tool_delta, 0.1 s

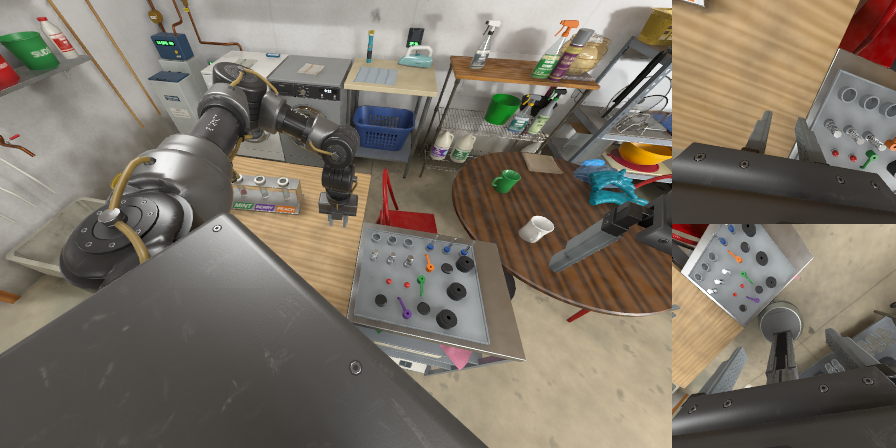R 303 229 81, 0 100 0, 75 0 -67, 110. L 7 587 448, 0 100 5, 99 0 -11, 33. Base. Head 42 53. Camera 1588, 0 80 60, 100 0 0

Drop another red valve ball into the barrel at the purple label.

R500500500500500500500 L464554507500498500500 B500500500
